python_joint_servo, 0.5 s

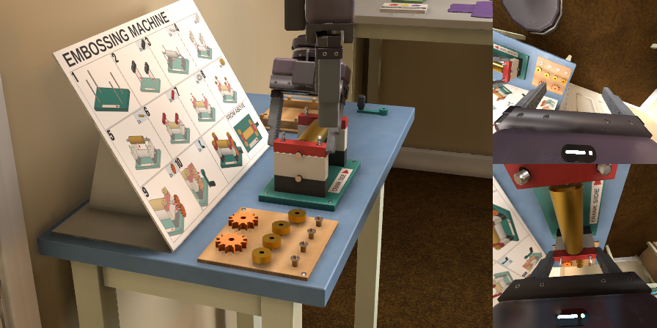R joints 95 3 -112 89 -41 -1 105, 456 171 94, 14 45 -88, -96 30 0, 79. L joints -19 125 13 105 -71 29 120, 433 421 242, 0 0 -100, 0 100 0, 110. Torso joints 728. Base. Camera 469 1179 484, 6 -92 -39, -100 -6 -2
right.servo_j([1.666, 0.048, -1.956, 1.561, -0.718, -0.026, 1.832])
right.gripper.move(0.079)
left.servo_j([-0.326, 2.187, 0.220, 1.836, -1.238, 0.511, 2.095])
left.gripper.move(0.110)
torso.move(0.728)
base.move(0.000, 0.000, 0.000)

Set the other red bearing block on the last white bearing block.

right.servo_j([1.666, 0.050, -1.956, 1.562, -0.718, -0.025, 1.831])
right.gripper.move(0.094)
